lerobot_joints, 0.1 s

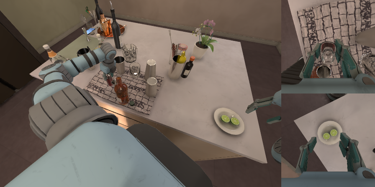R joints 71 0 43 1 -114 2, 556 -206 1127, 0 2 -100, 2 100 2, 67. L joints -2 68 99 50 -97 -73, 292 551 1023, -6 32 -94, 98 18 0, 40. Torso joints 487. Camera 73 49 1555, 41 38 -83, 68 -74 0
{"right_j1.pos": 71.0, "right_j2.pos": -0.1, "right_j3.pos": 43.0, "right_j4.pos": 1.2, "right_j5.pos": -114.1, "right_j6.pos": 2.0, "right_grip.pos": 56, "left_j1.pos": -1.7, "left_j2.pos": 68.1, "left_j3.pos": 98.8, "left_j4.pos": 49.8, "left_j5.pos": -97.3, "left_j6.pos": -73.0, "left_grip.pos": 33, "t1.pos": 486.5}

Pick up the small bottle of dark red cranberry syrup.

{"right_j1.pos": 71.0, "right_j2.pos": -0.1, "right_j3.pos": 43.0, "right_j4.pos": 1.3, "right_j5.pos": -114.0, "right_j6.pos": 2.0, "right_grip.pos": 56, "left_j1.pos": -1.3, "left_j2.pos": 70.9, "left_j3.pos": 99.8, "left_j4.pos": 52.8, "left_j5.pos": -98.0, "left_j6.pos": -72.1, "left_grip.pos": 18, "t1.pos": 486.6}
